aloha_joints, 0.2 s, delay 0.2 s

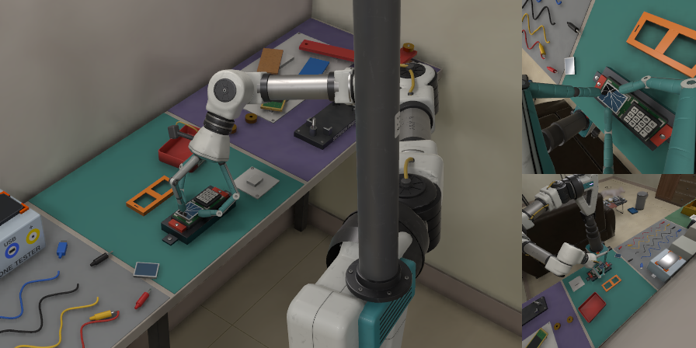R joints 89 72 -93 90 -63 68 -74, 552 -277 24, 5 51 -86, -9 -85 -51, 37, tips 0 -22 165, 24 12 167, -24 12 167. Torso joints 253. Camera -267 786 1248, 40 -66 -63, -85 -53 2
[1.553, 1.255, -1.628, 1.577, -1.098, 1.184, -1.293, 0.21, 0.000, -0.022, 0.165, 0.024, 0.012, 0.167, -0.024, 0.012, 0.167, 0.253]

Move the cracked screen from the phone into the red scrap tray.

[1.604, 1.234, -1.616, 1.485, -1.109, 1.261, -1.237, 0.13, 0.000, -0.021, 0.165, 0.019, 0.011, 0.165, -0.018, 0.011, 0.165, 0.253]
